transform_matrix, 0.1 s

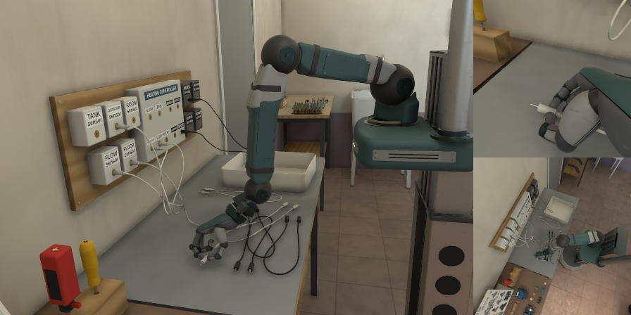R 525 325 24, 4 55 -83, 100 -9 0, 1, tips 18 34 106, 19 56 108, 7 45 65. Base. Camera 173 1135 566, 28 -92 -28, -96 -28 -5
matrix: 0.074 0.996 0.043 0.525 0.832 -0.085 0.549 0.325 0.550 -0.005 -0.835 0.024; gripper: 0.001; thumb: 0.018 0.034 0.106; index: 0.019 0.056 0.108; middle: 0.007 0.045 0.065
base: 0.000 0.000 0.000

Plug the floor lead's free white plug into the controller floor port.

matrix: 0.171 0.984 0.039 0.526 0.789 -0.161 0.593 0.324 0.590 -0.071 -0.804 0.073; gripper: 0.000; thumb: 0.018 0.037 0.105; index: 0.019 0.052 0.105
